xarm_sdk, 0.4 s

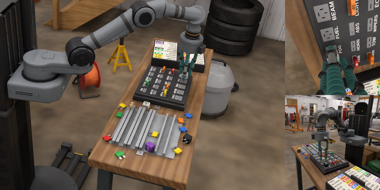R 664 226 81, 2 10 -100, -93 -36 -5, 33. Base. Camera 499 -1274 927, -1 83 -55, 99 8 11
arm.set_servo_cartesian([664.1, 225.5, 81.4, -176.9, 4.8, -68.9])
arm.set_gripper_position(216)
base.move(0.0, 0.0, 0.0)

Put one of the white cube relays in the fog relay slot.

arm.set_servo_cartesian([664.7, 226.4, 75.5, -177.4, 3.9, -68.9])
arm.set_gripper_position(162)
base.move(0.0, 0.1, 0.0)
